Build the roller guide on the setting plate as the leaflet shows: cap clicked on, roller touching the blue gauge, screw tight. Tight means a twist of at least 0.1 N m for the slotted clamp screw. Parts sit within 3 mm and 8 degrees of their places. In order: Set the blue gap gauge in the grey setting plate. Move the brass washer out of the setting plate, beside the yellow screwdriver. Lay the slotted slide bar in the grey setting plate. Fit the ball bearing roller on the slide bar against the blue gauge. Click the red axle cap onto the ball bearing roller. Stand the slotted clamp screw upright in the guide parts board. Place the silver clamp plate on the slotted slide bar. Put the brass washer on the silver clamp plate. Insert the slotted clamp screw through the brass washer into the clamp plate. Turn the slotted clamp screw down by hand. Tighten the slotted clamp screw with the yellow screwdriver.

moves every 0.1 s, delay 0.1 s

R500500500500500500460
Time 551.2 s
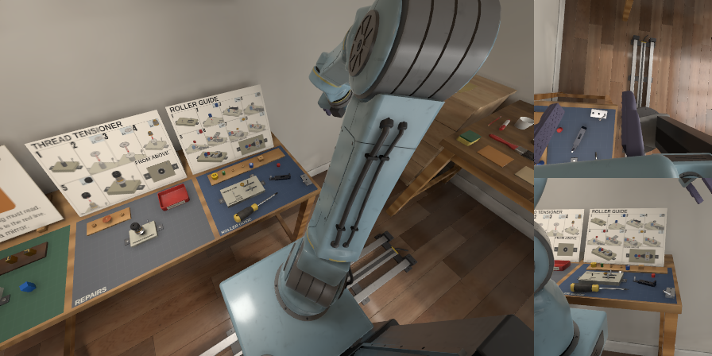C551 R566597390557579523567472431072e535520305

R490507502498496502460
R474518506494489505461
R461527510492483507500
R457530511492481508500
R455531510492479508500
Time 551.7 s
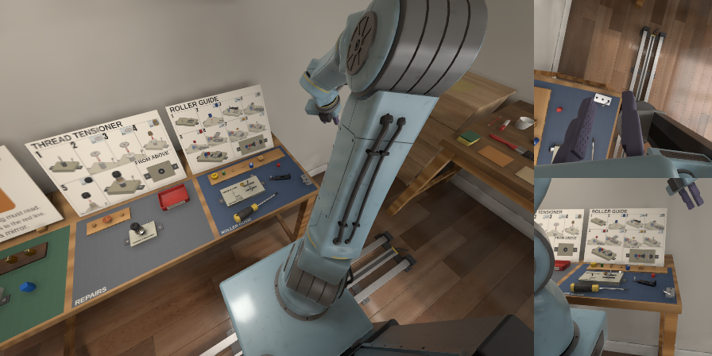C551 R554606393546585526580472447030e535521308

R454532510493478508500
R454532511494478508500
R455531511495479508500
R455531511496478508500
R455532511498478508500
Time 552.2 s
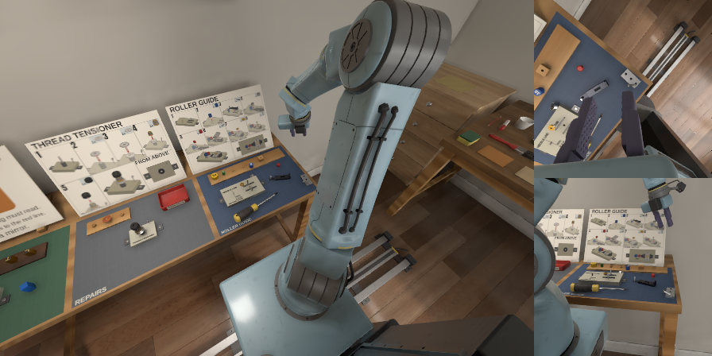C551 R529623398523593529597481486030e538526320

R456531511499478508500
R454531511500477508500
R455531511501477507500e506522531
R455531511502478507500
R455531511504478507500
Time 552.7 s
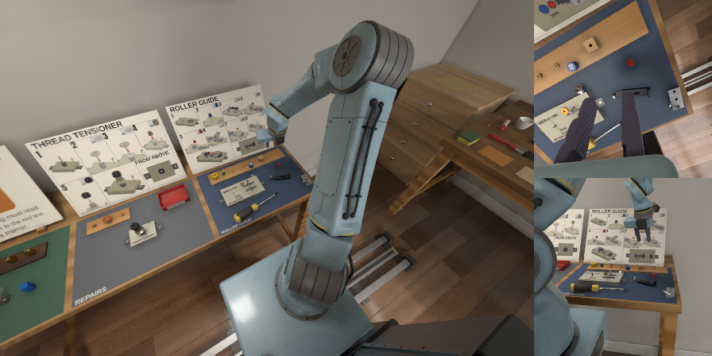C551 R504640404497595532596494528030e540535336

R455531510505478507500
R459535509505479506500
R466538509505483505500
R477534506504488504500
R490523503
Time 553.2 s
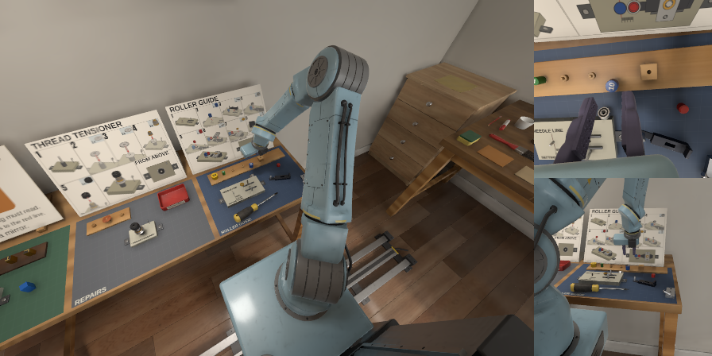C551 R483659409474590534580500560030e534549352

R499516501
R500515501e462500500
R499510501e463498497
R499502501501500500500
hold
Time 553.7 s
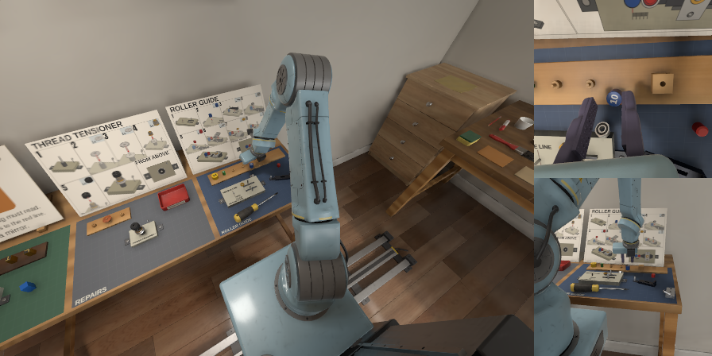C551 R481667409473590534578500562030e518551355

R501500500
Re503501501
Re505501501
Re502501501
Re500500500
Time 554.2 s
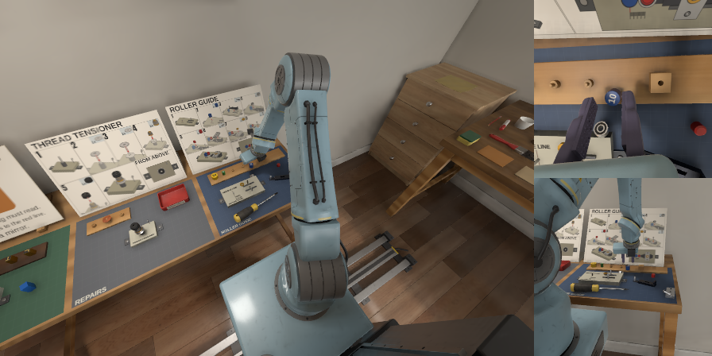C551 R481667409473590535578500562030e517551354

Re500500500
Re500500500
Re500500500
hold
R500505499
R499512497
R497515497
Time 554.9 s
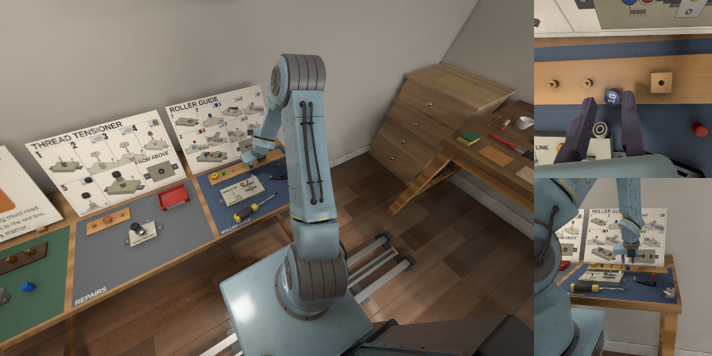C551 R481668409473590535578500562030e515551354

R499514499
R500511499
R499506499
R499502499
hold
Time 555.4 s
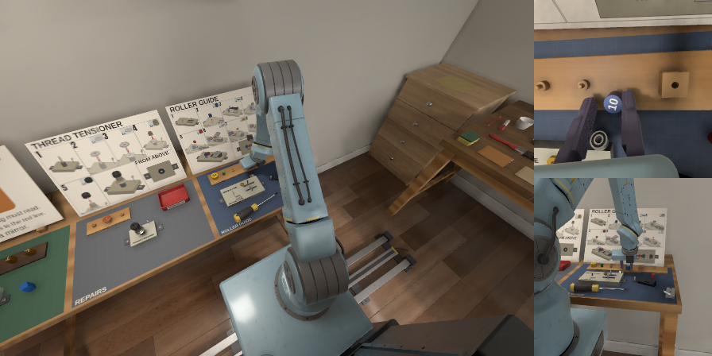C551 R481674408473590535578500562030e504555355

hold
R499500500500500500470
hold
R500500500
hold
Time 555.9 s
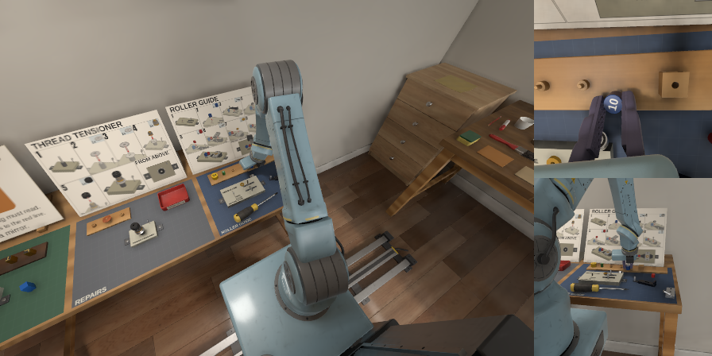C551 R480674408473590535578500562020e504555355

hold
R500493500
R499483499
R496477489500501500500
R490478475500503500500
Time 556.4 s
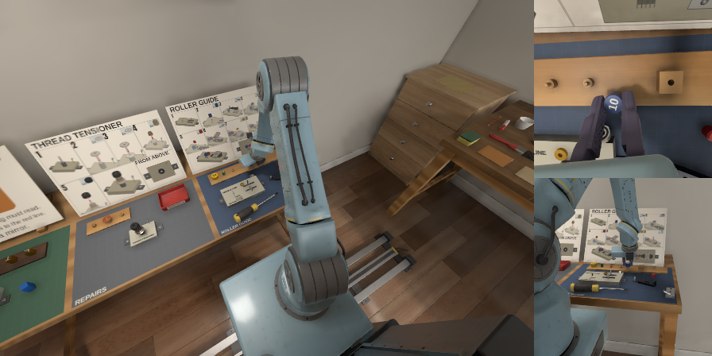C551 R480669407473590535579500562019e507552354

R484485465500504500500
R483493462500505500500
R484498462500506500500
R483498458500506499500
R482498457500505499500
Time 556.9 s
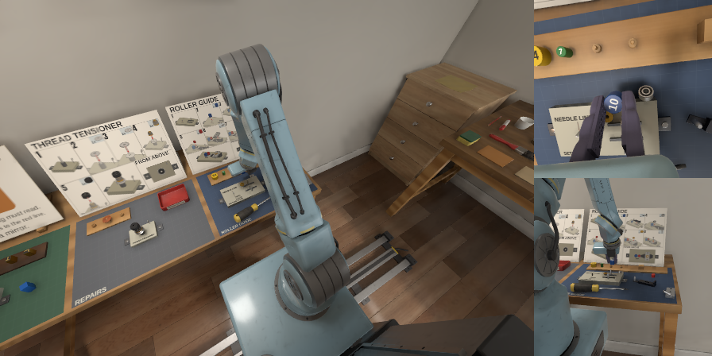C551 R472664388475590537584500555019e490543338

R482499456500505500500
R484504461500505500500
R489511474500504500500
R495514488
R499509496
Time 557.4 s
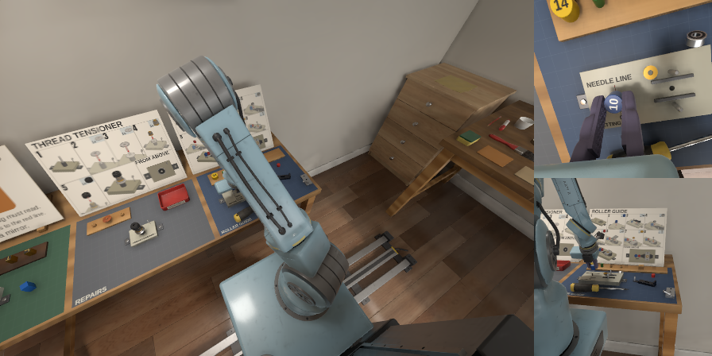C551 R465666369479590539588500548019e472543322

R500503498
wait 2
R500501500
R500503499
R500505499
R500505499
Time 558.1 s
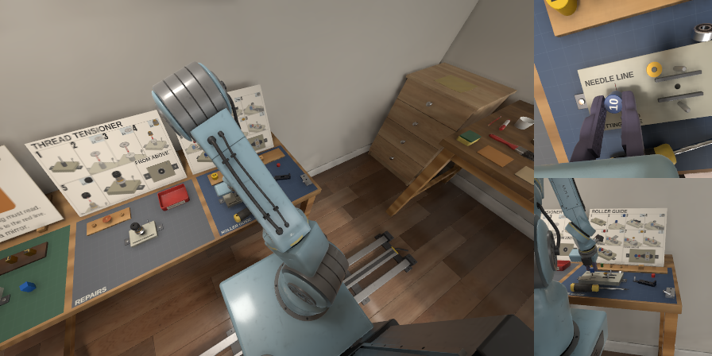C551 R464668368479590539588500548019e469545323

R500505499
R500506499
R500506500
R500506500
R500505500
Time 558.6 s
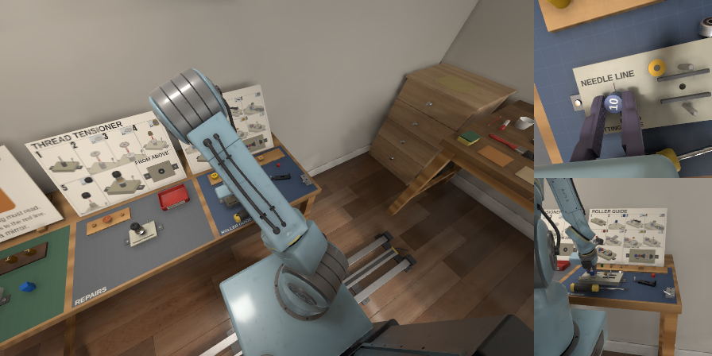C551 R464671367479590539588500548019e466548324

hold
R500502500
hold
hold
R500500500500500500500
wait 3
R500500500500500500510
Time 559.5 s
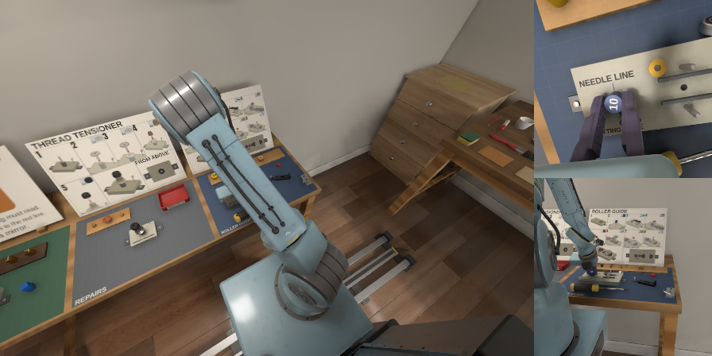C551 R464672367478590539588500548019e466549324

R500500500500500500508
hold
hold
R500499500
R501494500
R502488502500498499500
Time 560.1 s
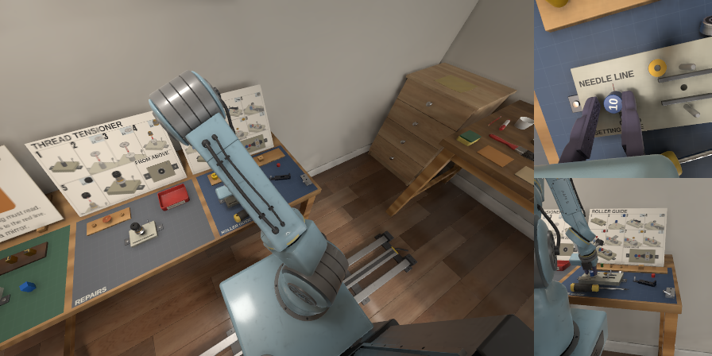C551 R464672367478590539588500548027e466549324

R504485508498489498500
R505486514497480498500
R508489517498477498500
R507496516499476498500
R507501516498476499500
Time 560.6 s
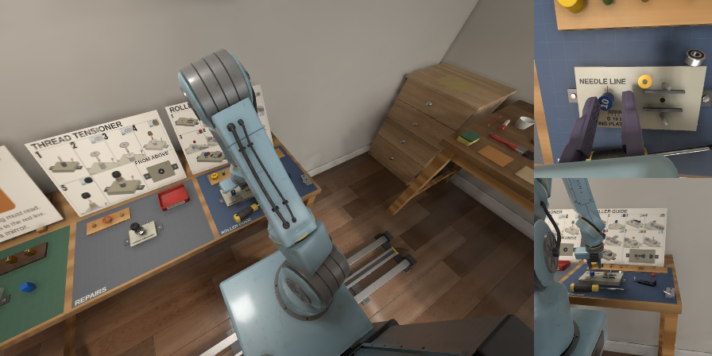C551 R467665372473591531574499568027e480542329

R508504516498477500500
R507508515499478501500
R505512512500480501500
R503509507500489501500
hold
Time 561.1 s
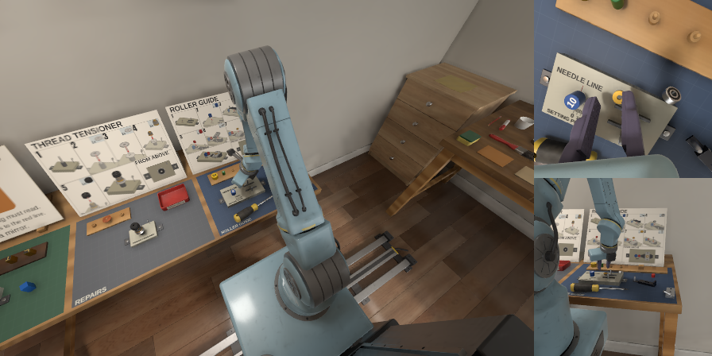C551 R470668381463592516540500592027e493546342

R500500499500499500500
hold
hold
R500507499
R499513498
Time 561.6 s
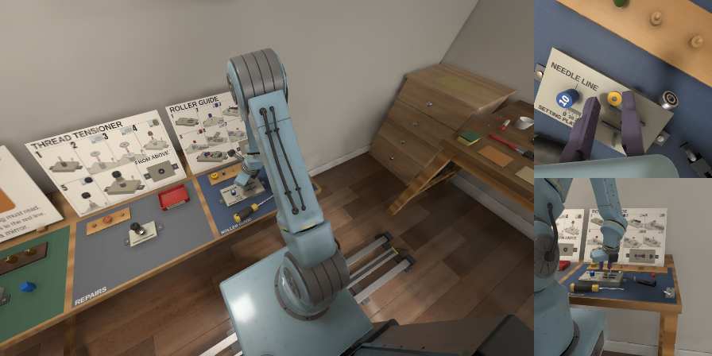C551 R471669381462591515536500593027e494546344

R499511498
R500505498
hold
hold
hold
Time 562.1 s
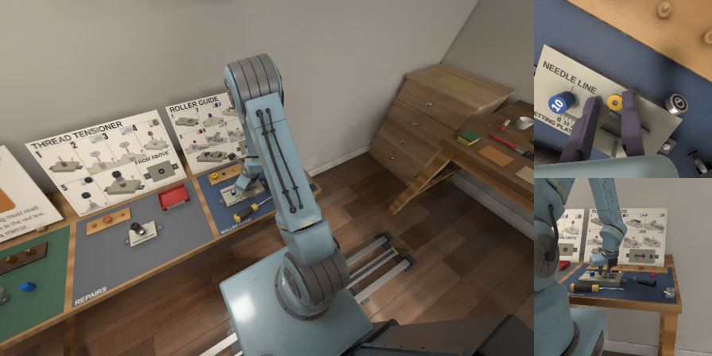C551 R470673380462591515536500593027e492549346

R500500500500500500473
hold
hold
hold
hold
hold
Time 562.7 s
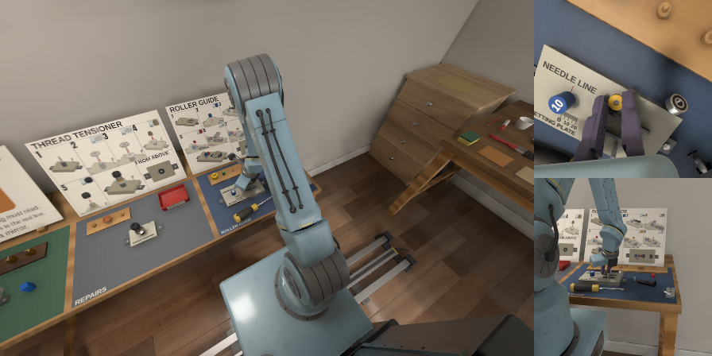C551 R470673380462591515536500593017e492549346

R500498500
R502488500500501500500
R506478500500502500500
R522480499500507500500
R539489498500512499500
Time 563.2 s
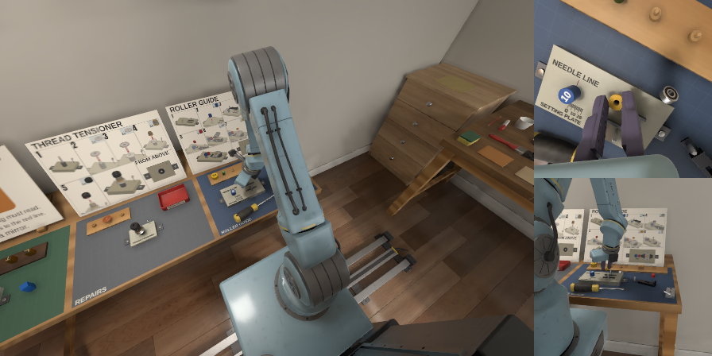C551 R473667380462591516539500592017e494545343

R549498497500514499500
R550505497500514500500
R549512498500515500500
R545516498500514500500
R530521498500509500500
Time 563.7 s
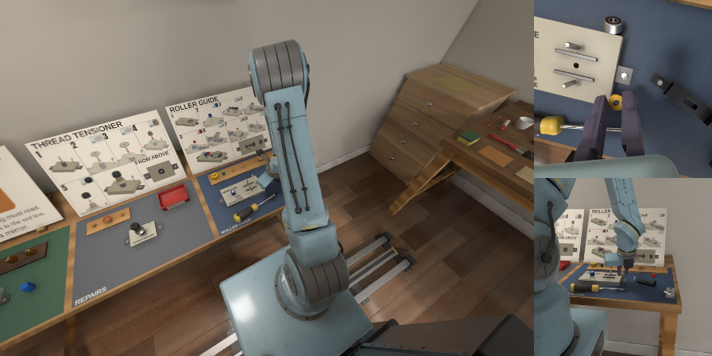C551 R499669379469592525562500579017e504543344

R514523499500504500500
R504515500
R501505500
hold
hold
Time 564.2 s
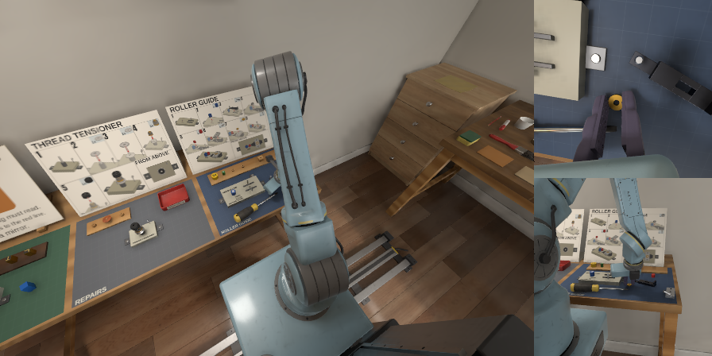C551 R504676379470591527566500575017e504551352

R500502500
R500504500
hold
hold
hold
R500500500500500500510
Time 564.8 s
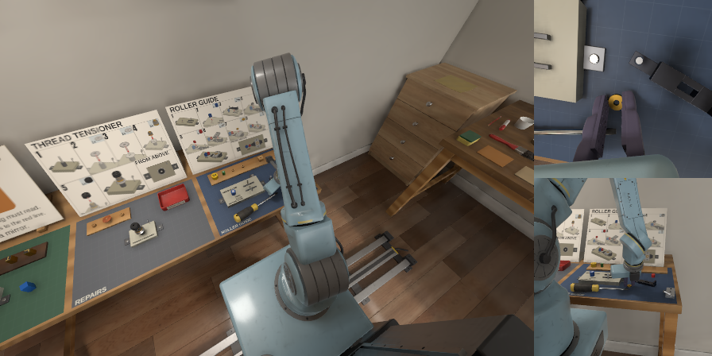C551 R504677379470592527566500575017e504552352

hold
hold
hold
R500497500
R501492501
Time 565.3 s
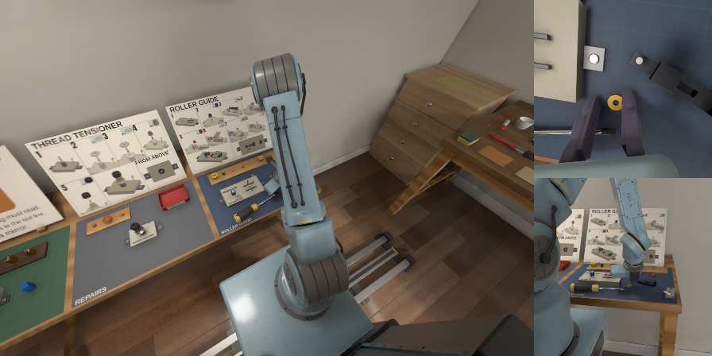C551 R504677379470592527566500575027e504552352

R503487504500496500503
R506485508499488499500
R510484512499481498500e515490494
R513488517499474498500e503500501
R516493520499469499500e498509509
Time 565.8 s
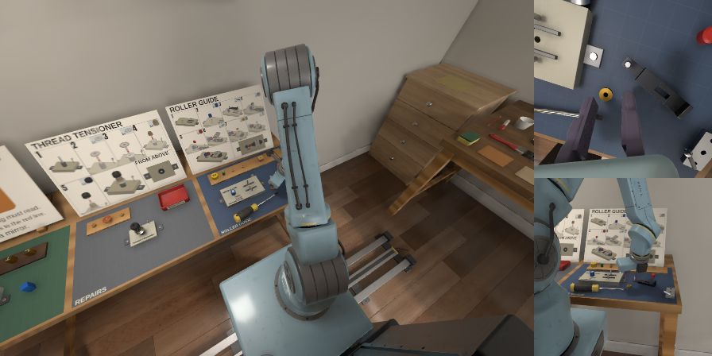C551 R508670383467592520549499587030e509546349

R518497521499466500500
R518498520499466501500
R515503516500472502500
R510510511500481502500
R506509506500490501500
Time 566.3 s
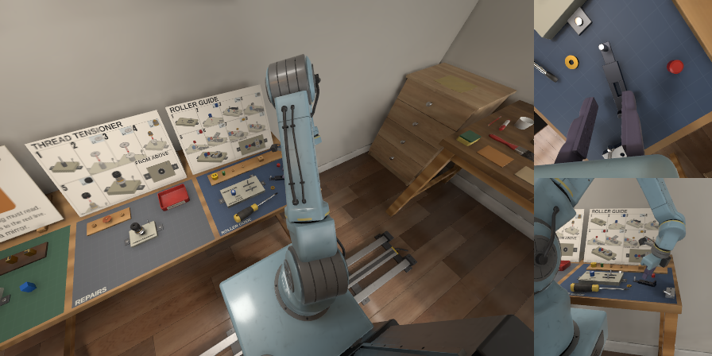C551 R517670393461592497494500600030e512553356

hold
hold
R500504499500500500500
R500509499500499500500
R500511499
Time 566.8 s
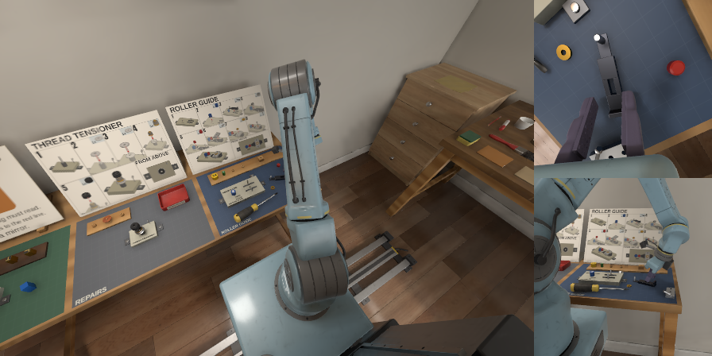C551 R517673394460592495488500599030e513557359

R500510499500499500500
R500507499
R500503499
hold
hold
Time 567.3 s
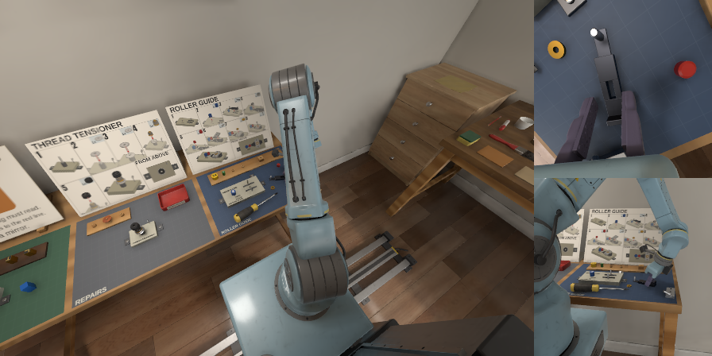C551 R517676393460592494487500599030e514560361

R500500500500500500470
hold
hold
hold
R500498500
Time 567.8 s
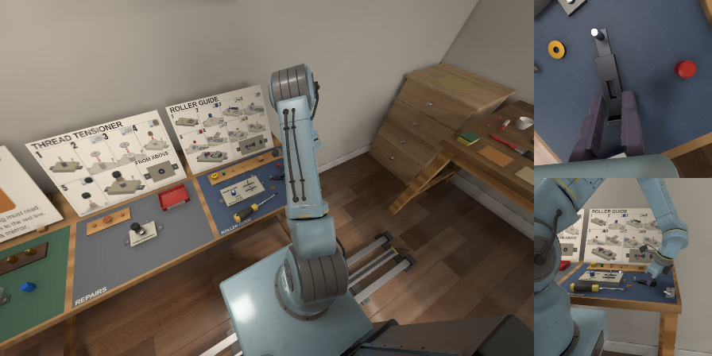C551 R517676393460592495487500599020e514560361

R499489500
R496478498501499501500
R483473493503495502500
R470475488505491502500
R460482485507488502500
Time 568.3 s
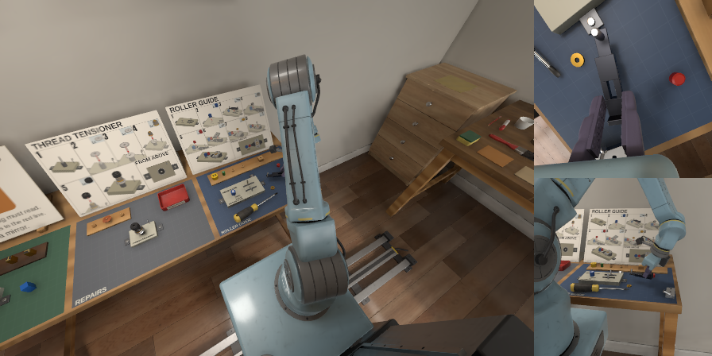C551 R512667391459591495482497598019e512554356

R456489483508487503500
R454492482509486503500
R454493481509486503500
R459499483508488503500
R467505487506490502500e485500495
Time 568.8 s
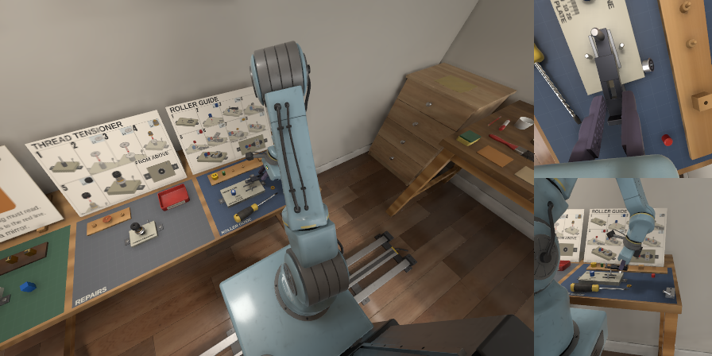C551 R489662382455589499459480589019e504544346

R481510493503494501500
R493513496e502508508
R500515499e526507515
R501511500e535505514
Re522502507
